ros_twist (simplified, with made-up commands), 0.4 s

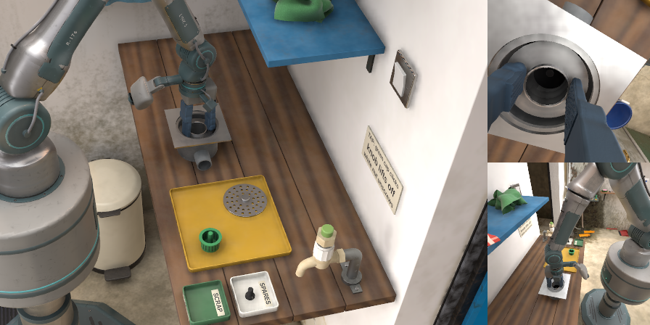R 467 115 897, -9 0 -100, -100 0 9, 50. Camera -36 -1185 2176, 33 63 -71, 91 -42 5

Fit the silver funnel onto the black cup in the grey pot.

twist: {linear: {x: -0.002, y: 0.002, z: -0.025}, angular: {x: 0.00, y: 0.01, z: 0.00}}
gripper: {position: 0.065}
